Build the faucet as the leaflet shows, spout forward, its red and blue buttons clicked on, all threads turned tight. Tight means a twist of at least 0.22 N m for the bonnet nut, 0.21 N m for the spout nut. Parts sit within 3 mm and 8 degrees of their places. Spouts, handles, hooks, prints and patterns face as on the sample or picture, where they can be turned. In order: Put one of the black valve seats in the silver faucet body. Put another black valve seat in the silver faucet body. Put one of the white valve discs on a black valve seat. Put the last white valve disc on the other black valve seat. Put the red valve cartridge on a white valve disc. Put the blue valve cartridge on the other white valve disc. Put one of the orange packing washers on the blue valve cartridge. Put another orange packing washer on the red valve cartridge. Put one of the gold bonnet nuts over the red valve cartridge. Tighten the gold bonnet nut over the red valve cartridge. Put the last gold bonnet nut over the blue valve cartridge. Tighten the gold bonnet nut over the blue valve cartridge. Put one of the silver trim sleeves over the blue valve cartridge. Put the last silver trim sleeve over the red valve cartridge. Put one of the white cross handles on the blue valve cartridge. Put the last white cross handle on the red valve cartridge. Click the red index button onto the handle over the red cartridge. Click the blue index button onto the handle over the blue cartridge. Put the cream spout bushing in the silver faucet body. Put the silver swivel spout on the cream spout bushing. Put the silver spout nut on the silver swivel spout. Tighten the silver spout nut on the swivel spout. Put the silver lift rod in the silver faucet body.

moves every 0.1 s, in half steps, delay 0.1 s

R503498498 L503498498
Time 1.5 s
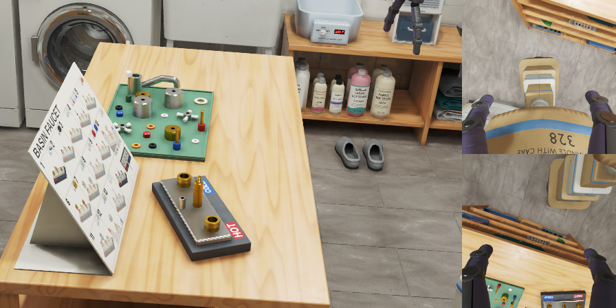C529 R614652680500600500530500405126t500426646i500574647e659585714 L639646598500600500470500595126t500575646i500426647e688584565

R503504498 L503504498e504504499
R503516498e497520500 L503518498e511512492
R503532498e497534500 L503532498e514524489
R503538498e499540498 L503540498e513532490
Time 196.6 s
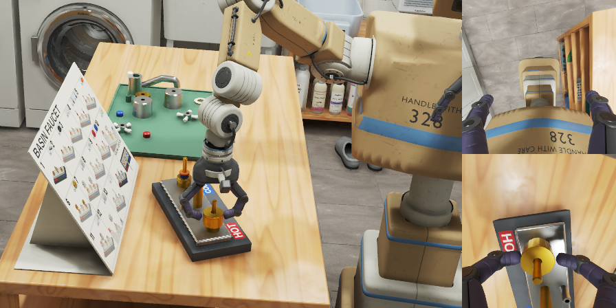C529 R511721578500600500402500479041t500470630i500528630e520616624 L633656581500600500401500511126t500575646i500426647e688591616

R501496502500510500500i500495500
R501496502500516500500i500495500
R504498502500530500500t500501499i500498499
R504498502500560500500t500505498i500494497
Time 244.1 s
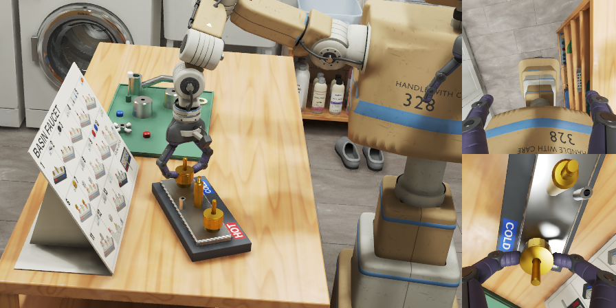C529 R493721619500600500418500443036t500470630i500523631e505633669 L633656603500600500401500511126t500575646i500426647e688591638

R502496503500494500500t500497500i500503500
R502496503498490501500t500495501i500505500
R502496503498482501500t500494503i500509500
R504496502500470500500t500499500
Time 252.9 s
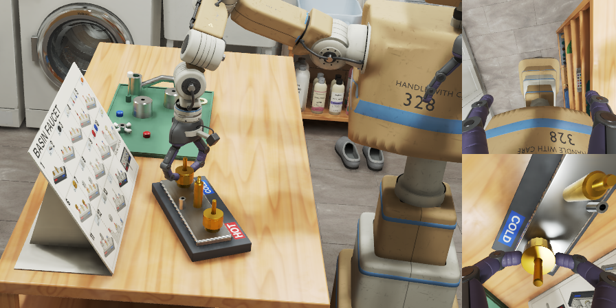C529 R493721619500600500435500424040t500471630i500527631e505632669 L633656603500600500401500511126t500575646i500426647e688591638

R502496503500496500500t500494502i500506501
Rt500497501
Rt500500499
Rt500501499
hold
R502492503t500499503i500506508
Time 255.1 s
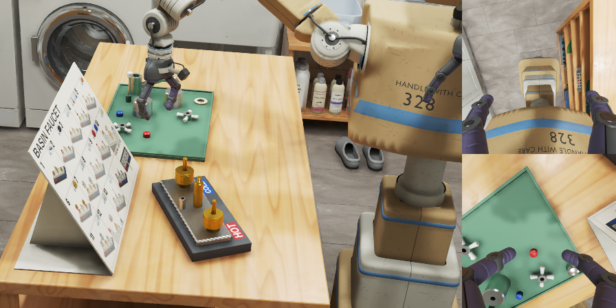C529 R471713684500600499441499419062t500460639i500539640e518620706 L633656603500600500401500511126t500575646i500426647e688591638

R467510603501498502500
R467512603
R469514601501498502500
R470514593
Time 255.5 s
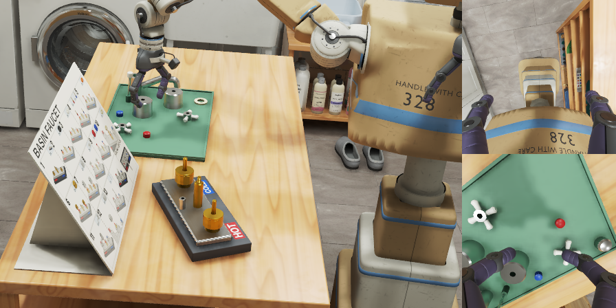C529 R463716706500600499442499419062t500460639i500539640e517625708 L633656603500600500401500511126t500575646i500426647e688591638

R477516573503498500500
R486516548
R495510524
R500502507
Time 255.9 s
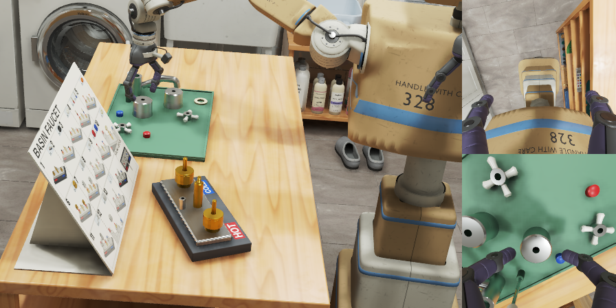C529 R458720720500600500443500418062t500460639i500539640e513631708 L633656603500600500401500511126t500575646i500426647e688591638

hold
R503496500
hold
hold
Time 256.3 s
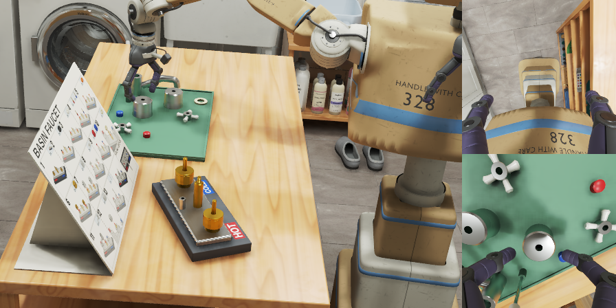C529 R458720720500600500443500418062t500460639i500539640e513631708 L633656603500600500401500511126t500575646i500426647e688591638

hold
R504498499
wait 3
R504506499
R505518496
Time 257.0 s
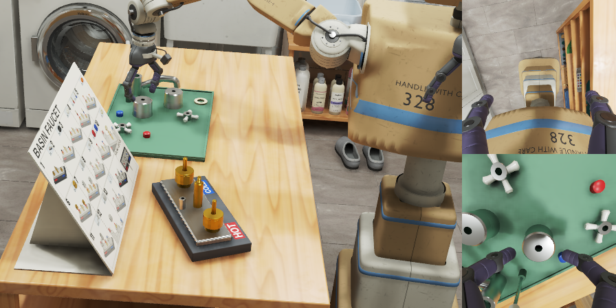C529 R458720720500600500443500418062t500460639i500539640e513631708 L633656603500600500401500511126t500575646i500426647e688591638

R505528496
R503530500
R503524500
R503516500
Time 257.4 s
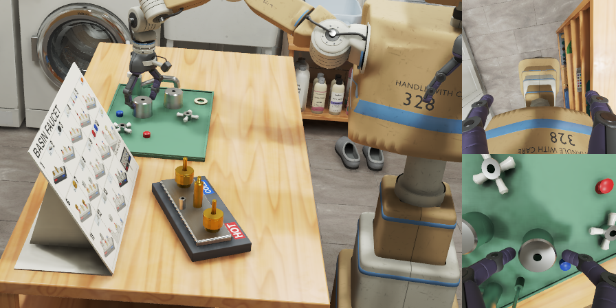C529 R458727719500600500443500418062t500460639i500539640e512634709 L633656603500600500401500511126t500575646i500426647e688591638

hold
hold
hold
R504498502
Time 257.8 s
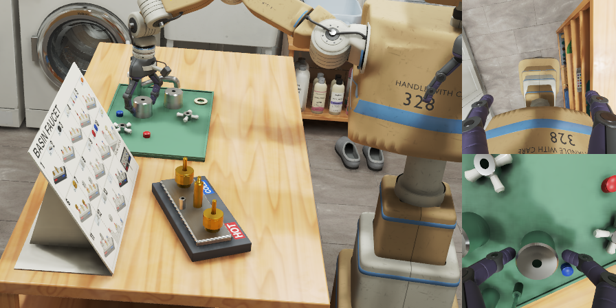C529 R458728719500600500443500418062t500460639i500539640e512635709 L633656603500600500401500511126t500575646i500426647e688591638

Rt500502498i500495493
Rt500505494
Ri500496493
Rt500503496i500496496
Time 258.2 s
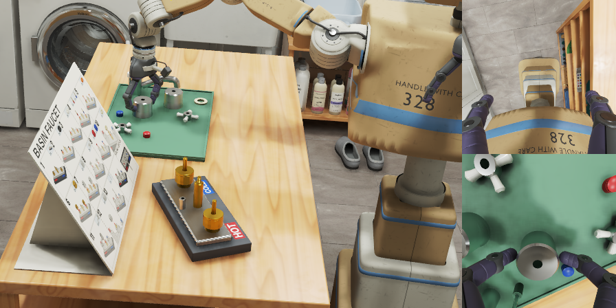C529 R458729719500600500443500418052t500465634i500533633e512635709 L633656603500600500401500511126t500575646i500426647e688591638

Rt500501498i500495498
Rt500501498i500500499
Rt500502503i500496499
Rt500505504i500492498
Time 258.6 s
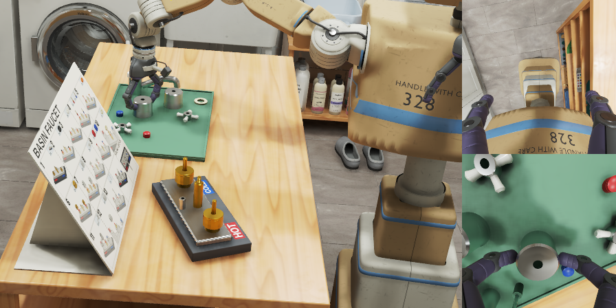C529 R458729719500600500443500418049t500465634i500531631e512635709 L633656603500600500401500511126t500575646i500426647e688591638

Rt500508502i500487496
hold
Rt500510495i500486495
Rt500511492
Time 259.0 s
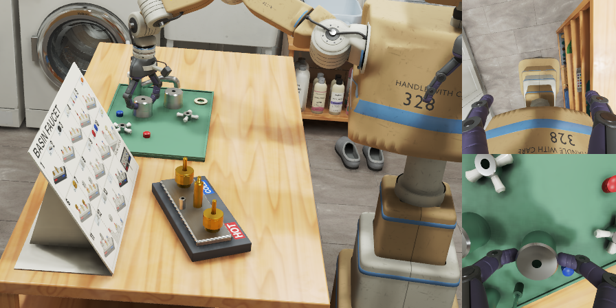C529 R458728719500600500443500418047t500466636i500529631e512635709 L633656603500600500401500511126t500575646i500426647e688591638

hold
R503494500
R506480491498498501500
R512466479500496500500
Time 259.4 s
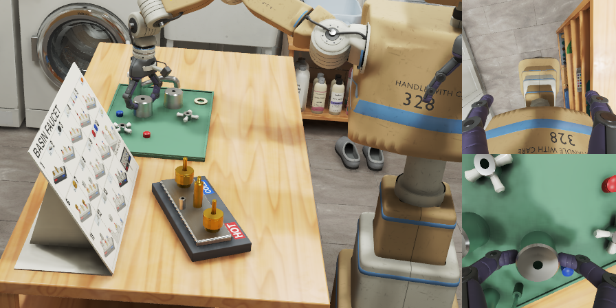C529 R459726718500600500444500417046t500467632i500530631e513634709 L633656603500600500401500511126t500575646i500426647e688591638

R521458454500490500500
R527460429500484500500t500509497
R533462415500482500500
R535464411499482498500
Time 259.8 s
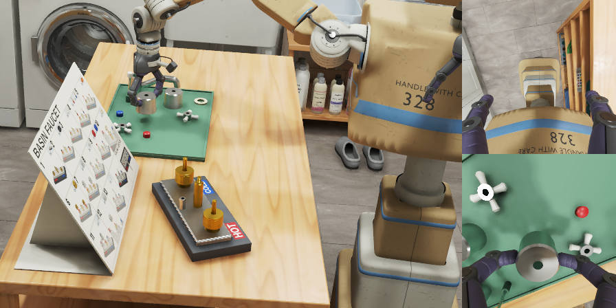C529 R464718702499600501453500412046t500466632i500530631e517625708 L633656603500600500401500511126t500575646i500426647e688591638

R534466409497480500500
R534466406497480500500
R536468408499480498500
R536470408499480498500
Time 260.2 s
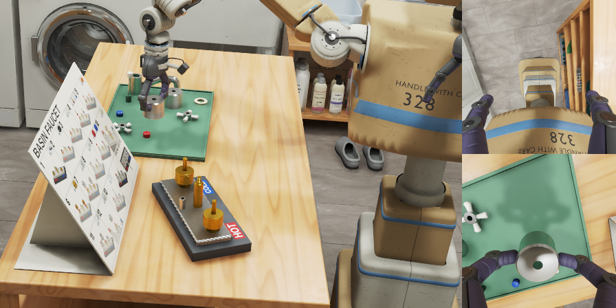C529 R471712682499600501467500406046t500466632i500530631e519619705 L633656603500600500401500511126t500575646i500426647e688591638

R536470405499480498500
R536472408499482498500
R536474405499480498500
R534474406497480500500
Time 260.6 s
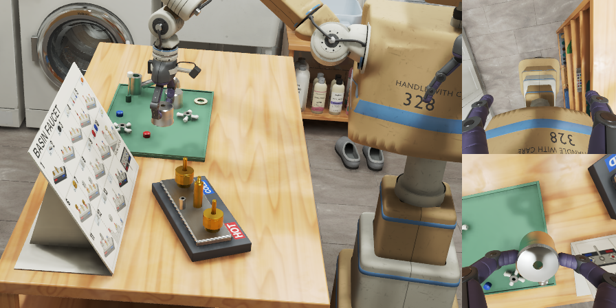C529 R479707662500600501481501402046t500466632i500530631e517616698 L633656603500600500401500511126t500575646i500426647e688591638

R536476405497480500500
R537478407499480498500
R536478405500480500500
R536478405498480501500e495490434
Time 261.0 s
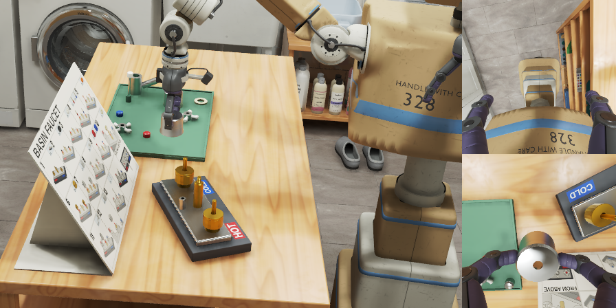C529 R486703641499600501496501400046t500466632i500530631e515614687 L633656603500600500401500511126t500575646i500426647e688591638

R536478405497480500500e501488432
R534482409497480500500e503490428
R531504419499482498500
R525528433497486500500
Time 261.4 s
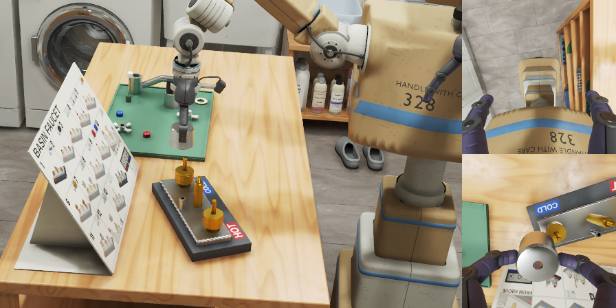C529 R493702622500600501510501401046t500467632i500530631e516612671 L633656603500600500401500511126t500575646i500426647e688591638

R515540464497492500500
R506538491
R501522502
hold
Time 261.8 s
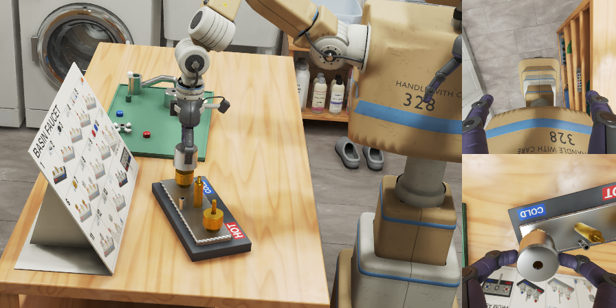C529 R494709619500600500512500401046t500466632i500530631e513616667 L633656603500600500401500511126t500575646i500426647e688591638

hold
hold
hold
R502496503
